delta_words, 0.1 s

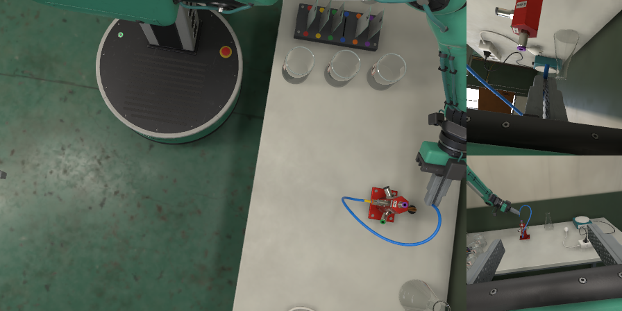R -382 714 -13, 97 7 -24, -24 -9 -97, 110. L 421 968 9, -12 59 -80, 99 0 -15, 4. Camera 1169, 0 99 10, 100 0 0

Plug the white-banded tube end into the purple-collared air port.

R right 0 L right 0 tipaway 0 close 4
